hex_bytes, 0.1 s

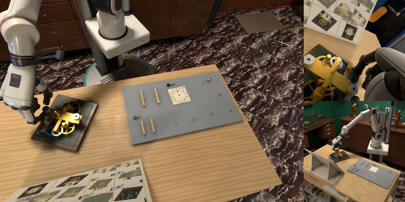R -384 595 282, 1 100 -1, -24 -1 -97, 14, tips 16 41 155, 33 89 157, 9 63 108, -14 57 97, -30 56 86. Base. Camera 661, 4 87 49, 100 -5 0

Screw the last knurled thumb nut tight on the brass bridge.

800800800800800800F937FF81A8038017E6803800800800800800800800800800800800800
